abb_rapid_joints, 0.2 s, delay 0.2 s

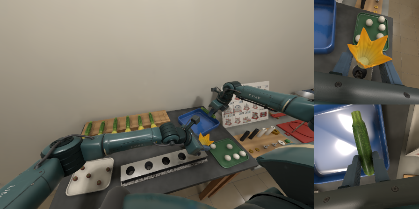R joints 71 76 -81 81 -91 69 -6, 475 -511 89, 19 5 -98, 19 -98 -1, 22. L joints 67 -8 -93 87 -116 35 4, 305 -306 120, -5 -82 -58, -100 6 0, 46. Torso joints 455. Base. Head -18 37. Camera 112 -27 537, 76 -25 -60, -31 -95 0
T_ROB_R: MoveAbsJ [71.2,76.3,-80.6,81.3,-91.3,69.4,-6.3], vmax, fine, tool0;
T_ROB_R: g_MoveTo 22.3;
T_ROB_L: MoveAbsJ [67.1,-8.5,-92.9,86.8,-115.9,34.5,4.2], vmax, fine, tool0;
T_ROB_L: g_MoveTo 45.9;
Set_torso [454.9];
Set_base [0.0,0.0,0.0];
Set_head [-18.2,36.9];

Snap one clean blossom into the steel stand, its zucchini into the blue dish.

T_ROB_R: MoveAbsJ [67.7,73.3,-81.6,76.4,-91.3,65.0,-8.3], vmax, fine, tool0;
T_ROB_R: g_MoveTo 16.5;
T_ROB_L: MoveAbsJ [64.6,-7.4,-95.2,85.6,-117.3,33.0,2.5], vmax, fine, tool0;
T_ROB_L: g_MoveTo 44.1;
Set_base [-0.1,0.0,0.0];
